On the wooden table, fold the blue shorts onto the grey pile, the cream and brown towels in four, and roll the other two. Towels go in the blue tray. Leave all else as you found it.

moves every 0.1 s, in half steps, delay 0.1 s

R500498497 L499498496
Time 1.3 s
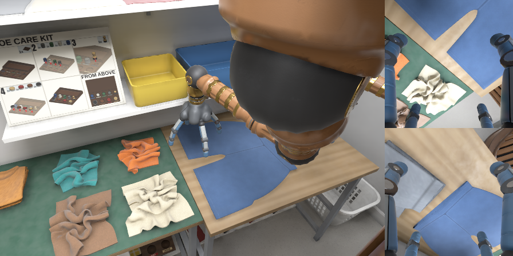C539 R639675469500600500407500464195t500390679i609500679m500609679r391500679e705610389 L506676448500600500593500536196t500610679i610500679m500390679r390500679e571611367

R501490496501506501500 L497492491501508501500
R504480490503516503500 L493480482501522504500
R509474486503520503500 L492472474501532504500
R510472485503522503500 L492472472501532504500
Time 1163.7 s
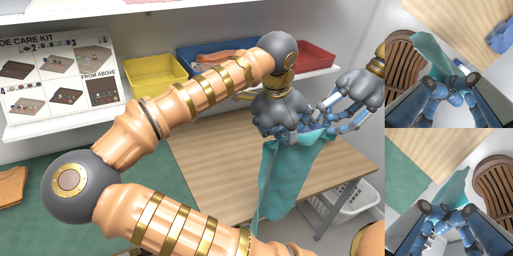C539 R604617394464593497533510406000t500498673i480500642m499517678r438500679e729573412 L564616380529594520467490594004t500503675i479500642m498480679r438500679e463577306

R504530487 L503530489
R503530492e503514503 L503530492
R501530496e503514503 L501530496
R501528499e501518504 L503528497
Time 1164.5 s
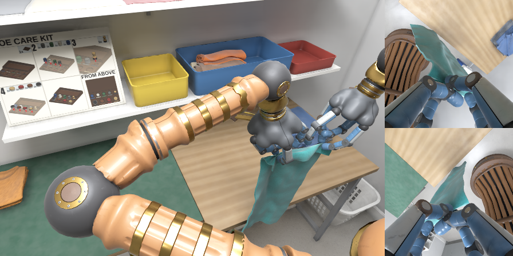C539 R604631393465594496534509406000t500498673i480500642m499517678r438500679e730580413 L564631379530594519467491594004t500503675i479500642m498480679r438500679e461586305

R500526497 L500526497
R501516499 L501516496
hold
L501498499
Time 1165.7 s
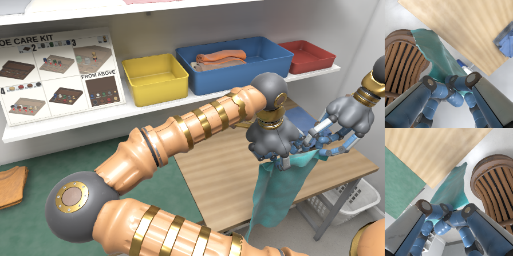C539 R604637392465594496533509406000t500498673i480500642m499517678r438500679e730583414 L564636379530594519467491594004t500503675i479500642m498480679r438500679e460588305

hold
hold
hold
hold
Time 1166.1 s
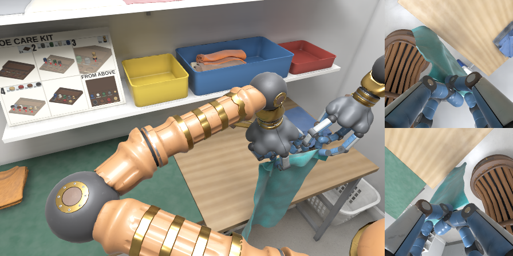C539 R604637393465594496533509406000t500498673i480500642m499517678r438500679e730583414 L564636379530594519467491594004t500503675i479500642m498480679r438500679e460588305

hold
hold
hold
hold
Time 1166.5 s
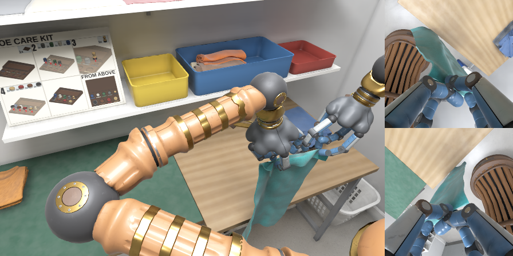C539 R604637393465594496533509406000t500498673i480500642m499517678r438500679e730583414 L564636379530594519467491594004t500503675i479500642m498480679r438500679e460588305

hold
hold
hold
hold
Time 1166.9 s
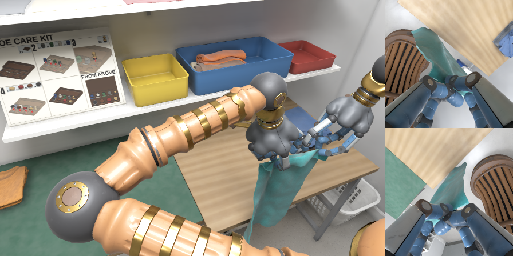C539 R604637393465594496533509406000t500498673i480500642m499517678r438500679e730583414 L564636379530594519467491594004t500503675i479500642m498480679r438500679e460588305

hold
hold
hold
hold
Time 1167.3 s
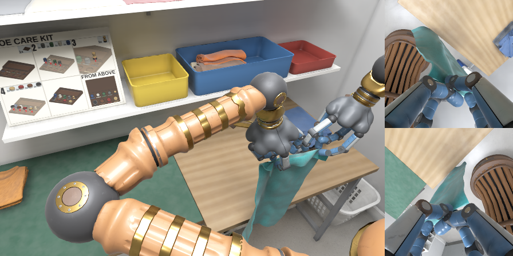C539 R604637393465594496533509406000t500498673i480500642m499517678r438500679e730583414 L564636379530594519467491594004t500503675i479500642m498480679r438500679e460588305

hold
hold
R500498500 L500500500
R494498514 L494500514501500501500
R490498530501502501500 L490498530
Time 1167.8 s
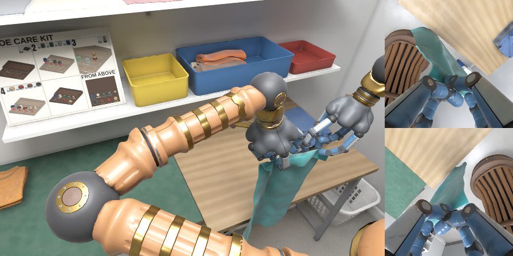C539 R604637393465594497533509406000t500498673i480500642m499517678r438500679e730583414 L564636379530594519467491594004t500503675i479500642m498480679r438500679e460588305

R487498538 L488498537501500501500
R487500538504500501500e491502506 L487498538504500501500e505502514
R488500537e491498503 L488498537e503502514
R490500535504500501500 L488500537504500501500e504504516
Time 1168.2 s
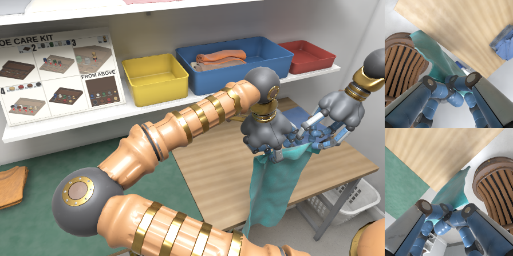C539 R601637401464593498533510406000t500498673i480500642m499517678r438500679e728584415 L561636387529594520467490594004t500503675i479500642m498480679r438500679e461589308

R488512537506500503500 L487512538506500503500e503512514
R487526538507500502500 L488526537507498502500e504518513
R487532538507500502500 L487532538508498503500e503522511
R487532538508500503500 L487532538508500503500e503520511
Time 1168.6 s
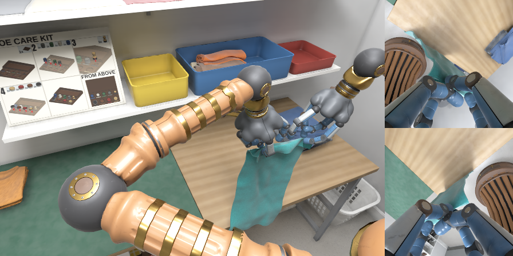C539 R598640410464593501533514407000t500498673i480500642m499517678r438500679e727586416 L558640396528593523467486593004t500503675i479500642m498480679r438500679e462591311

R487532538508502503500 L487532538508500503500
R488532539507502504500 L488532537508500503500
R488532539507500504500 L487532538507500502500
R488532537508500503500 L487532538507500502500
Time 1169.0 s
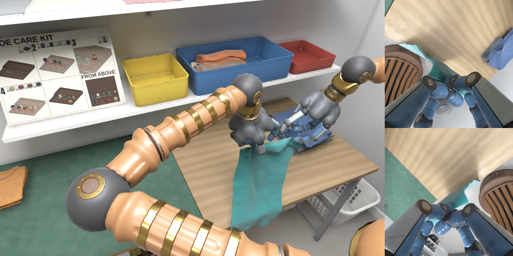C539 R594648420462592505532519407000t500498673i480500642m499517678r438500679e725591417 L555647406526592528468481593004t500503675i479500642m498480679r438500679e463596313

R488534537508500503500e489518506 L488534537510498504500
R488538534510500504500 L488536534510498504500
R490536532511500503500 L490536532511500503500
R490538532511502503500 L490538532511500503500e503526506
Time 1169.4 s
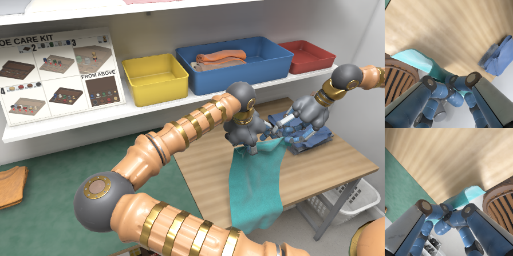C539 R591656429460591510532525409000t500498673i480500642m499517678r438500679e724596418 L551655415524591533468475591004t500503675i479500642m498480679r438500679e463602315

R487538532510502504500 L487538532511500503500e506522509
R488538534510500504500 L488536534511500503500
R490536535513500504500 L488536534511500503500
R490538532513500504500e496526501 L488538534511498506500
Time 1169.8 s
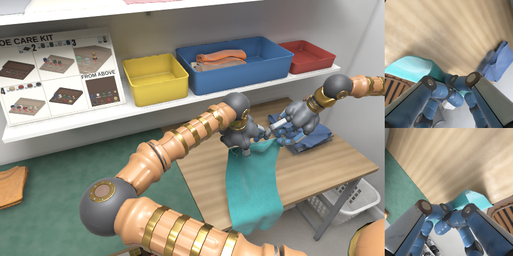C539 R588665437458589517532532411000t500498673i480500642m499517678r438500679e722602419 L549664423523589540469468589004t500504675i479500642m498480679r438500679e464607316

R490538532510500504500 L490538532511498506500
R491538534510500504500 L490538532511500503500
R491540531510500504500 L488540531511500503500
R490536530511502503500 L490536530511500503500
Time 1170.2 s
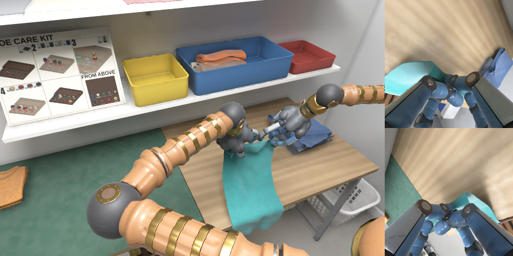C539 R585674445455586524531540414000t500498673i480500642m499517678r438500679e721608419 L546673431520586546470460587004t500504675i479500642m498481679r438500679e465613318

R490534530511502503500 L491534528511500503500
R490536530510500504500 L490534530511498503500
R491536528510500504500 L490536530510498504500
R491536528510500504500 L490536530510500504500
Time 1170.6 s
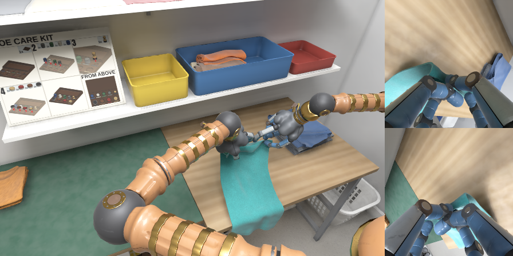C539 R583682453453583530530547417000t500498673i480500642m499517678r438500679e719615419 L543682439518583553471453583004t500504675i479500642m498481679r438500679e467620319

R490536530510500504500 L490536530511500503500
R490534530511502503500 L491536528511500503500
R490536530511502503500 L490534530511500503500
R491536531510500504500 L490536530511500503500
